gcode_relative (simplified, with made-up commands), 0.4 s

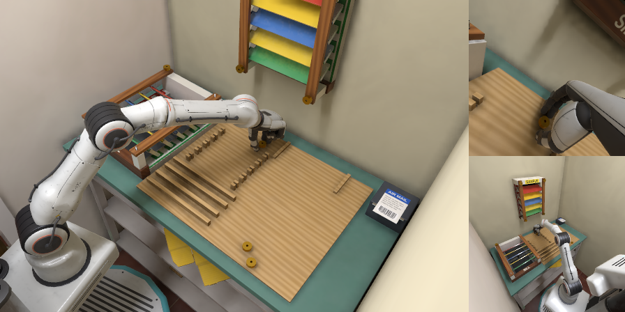R 737 -377 32, 5 -1 -100, 96 -26 5, 40, tips 21 36 177, 34 96 178, 9 97 178, -14 57 94, -30 56 84. Base. Camera -261 -710 1034, 64 28 -72, 42 -91 2

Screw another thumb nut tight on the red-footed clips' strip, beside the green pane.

G91 G1 X-0.5 Y0.4 Z3.0 A0.0 B0.0 C0.0 S5.3
M100 (thumb) 2.3 18.6 -5.4
M100 (index) -1.2 -9.1 -2.2
M100 (middle) -1.0 -9.0 -3.2
M100 (ring) 0.1 -0.1 -6.1
M100 (little) 0.8 0.5 -4.9
